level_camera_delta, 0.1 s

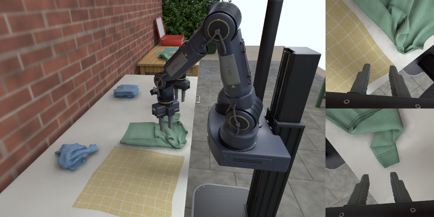R 88 534 1163, -1 100 0, -79 0 61, 36. L 2 503 797, 0 100 0, 85 0 53, 32. Base. Camera 1457, -1 46 89, 100 3 0

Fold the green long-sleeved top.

R497493516500516500500 L486490493500486500500 B500500500
